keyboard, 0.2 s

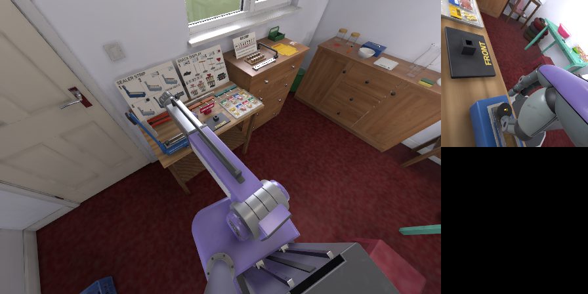R -175 723 644, 1 100 0, 99 -1 -16, 36, tips 15 22 122, 24 73 123, 6 73 122, -9 31 78, -18 32 69. Base. Camera 831, 0 84 55, 100 0 0

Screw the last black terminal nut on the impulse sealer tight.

> d6 r23 s1 q9 z13 thumb 0 -4 0 index 0 4 1 middle 0 4 0 little 0 0 1
